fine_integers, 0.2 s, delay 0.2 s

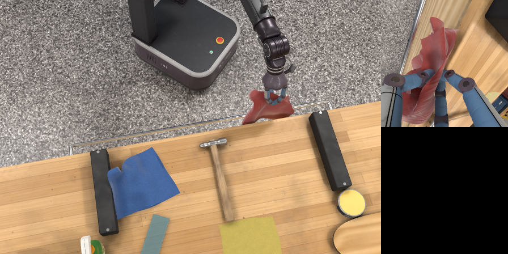R 717 -497 961, 34 -30 -89, 58 -68 45, 14, tips 0 -25 143, 7 -9 146, -2 -8 145. Camera 799 -1259 2419, -18 32 -93, 83 56 3
71743,-49744,96097,25348,9598,3112,1385,0,-2548,14339,695,-893,14636,-233,-763,14499

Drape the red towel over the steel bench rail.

71745,-49746,91296,25342,9596,3114,3469,0,-1696,14010,-2538,-1526,12334,2572,-1465,12394
